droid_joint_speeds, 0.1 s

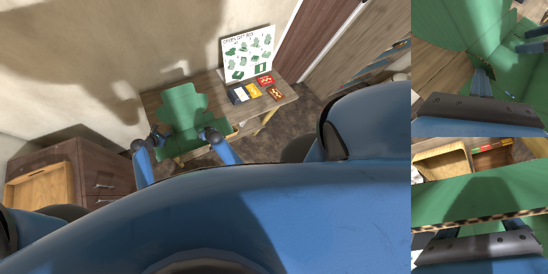R joints -18 -15 104 -9 -54 14, 459 -118 821, 60 7 -80, -11 99 0, 83. L joints 4 -8 99 42 -68 114, 481 104 854, 44 -59 -67, -80 -59 0, 0. Torso joints 734. Base. Head -16 67. Camera 83 -15 1635, 38 -11 -92, -28 -96 0

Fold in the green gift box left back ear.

[0.00, -0.01, 0.01, 0.00, 0.00, 0.00, 0.11, -0.50, 0.05, -0.08, -0.32, 0.48, 0.61, 1.00, 0.000, 0.000, 0.000, 0.00, 0.00, 0.00]
